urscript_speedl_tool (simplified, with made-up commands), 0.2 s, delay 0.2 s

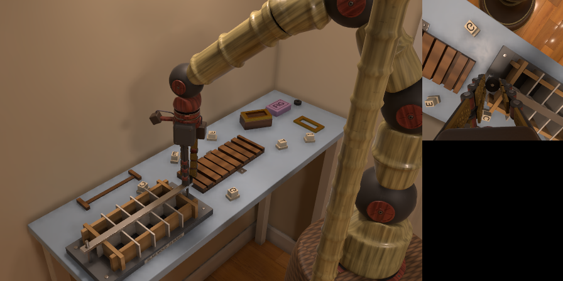R -48 732 917, -1 100 0, -15 0 -99, 28. Camera 834, 1 56 83, 100 -2 0

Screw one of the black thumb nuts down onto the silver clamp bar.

speedl(in_tool([-0.003, -0.003, 0.001, 0.00, 0.00, -0.14]), a=5)
rq_move(172)
